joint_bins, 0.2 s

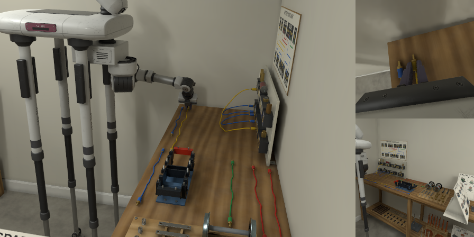R joints -111 83 99 117 136 90 -99, 505 463 16, 0 58 -81, 100 0 0, 12. Torso joints 684. Base. Camera 740 -1475 717, -14 92 -37, 98 17 4

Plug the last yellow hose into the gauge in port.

129 133 120 129 121 131 132 1 128 128 128 128
